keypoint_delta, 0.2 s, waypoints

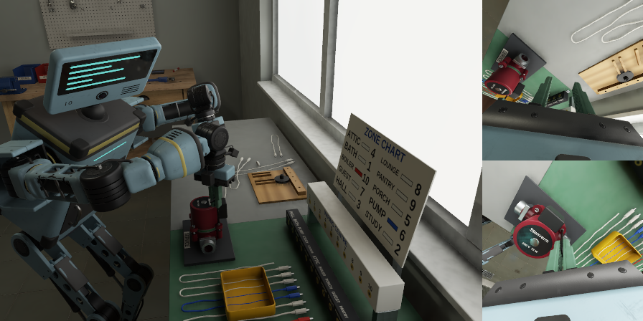R -94 577 1016, 0 100 0, 89 0 -47, 4. L -107 536 1299, 24 94 -25, 70 0 71, 40. Base. Camera 737, -1 40 92, 100 4 0

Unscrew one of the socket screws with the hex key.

R504501499504500481497500521 L500500500500500500500500500 B500500500
